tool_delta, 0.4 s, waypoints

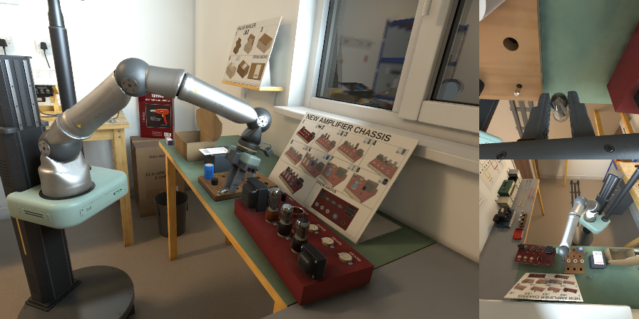R -8 354 754, -33 93 -17, 56 5 -83, 20. Base. Camera 411, 2 33 94, 100 -6 0

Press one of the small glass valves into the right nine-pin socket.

R445444459509552487494 B500500500
